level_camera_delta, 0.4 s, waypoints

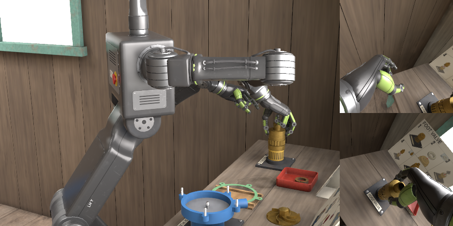R 362 522 1600, 0 100 3, 100 1 -9, 48, tips 16 15 124, 24 78 125, 7 78 125, -10 43 56, -22 42 51. L 308 491 1798, 58 69 -42, -60 2 -80, 32, tips 15 -14 124, 15 -80 125, 6 -44 74, -10 -40 66, -22 -39 60. Base. Camera 641, -1 27 96, 100 2 0

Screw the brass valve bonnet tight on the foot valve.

R500501500499598501486t502525495i498486498m500487497r500500500l501500500 L500500500500500500501t500500500i500499500m500500500r500500499l500500500 B500500500
